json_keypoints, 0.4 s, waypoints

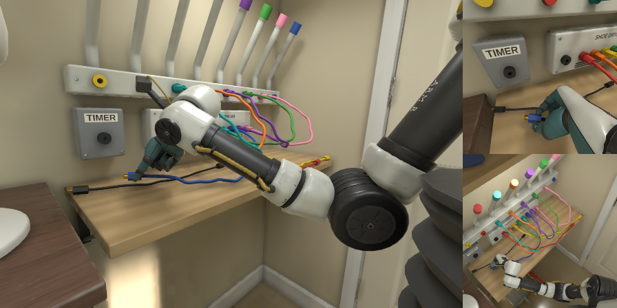R 600 -334 828, 57 23 -79, 33 -94 -4, 5, tips 13 32 125, 16 59 126, 7 45 62, -10 43 55, -22 42 50. Base. Camera 314 111 979, 16 -97 -20, -99 -17 3
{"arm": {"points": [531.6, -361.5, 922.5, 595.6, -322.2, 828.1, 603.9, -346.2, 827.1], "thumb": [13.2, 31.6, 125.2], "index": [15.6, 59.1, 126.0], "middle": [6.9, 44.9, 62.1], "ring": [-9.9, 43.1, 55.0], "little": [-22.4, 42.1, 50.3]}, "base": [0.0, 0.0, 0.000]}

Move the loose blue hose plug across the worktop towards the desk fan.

{"arm": {"points": [525.0, -337.4, 918.8, 575.0, -283.9, 823.2, 586.7, -300.1, 822.3], "thumb": [16.1, 50.6, 119.1], "index": [18.6, 42.1, 120.0], "middle": [6.9, 44.9, 62.0], "ring": [-9.9, 43.1, 56.0], "little": [-21.8, 42.2, 50.9]}, "base": [-0.2, 0.1, 0.000]}
